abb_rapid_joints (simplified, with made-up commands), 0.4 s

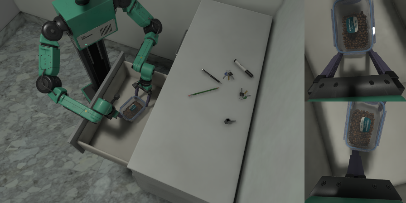R joints 43 41 -53 75 -107 76 -84, 471 -130 60, 1 30 -95, 96 26 10, 0. L joints 31 34 -61 105 46 -66 157, 456 31 36, 18 -38 -91, -97 -20 -11, 80. Torso joints 758. Camera 968 -284 1208, -36 28 -89, 61 79 0
T_ROB_R: MoveAbsJ [43.2,41.1,-52.6,75.5,-106.8,76.2,-84.4], v10, fine, tool0;
T_ROB_R: g_MoveTo 0.0;
T_ROB_L: MoveAbsJ [31.1,34.2,-61.0,105.0,46.5,-66.4,157.2], v10, fine, tool0;
T_ROB_L: g_MoveTo 79.9;
Set_torso [757.7];

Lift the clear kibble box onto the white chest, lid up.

T_ROB_R: MoveAbsJ [43.2,41.8,-52.2,78.2,-106.2,76.1,-83.3], v30, fine, tool0;
T_ROB_L: MoveAbsJ [31.4,34.7,-60.2,106.9,47.4,-67.3,157.4], v30, fine, tool0;
T_ROB_L: g_MoveTo 80.0;
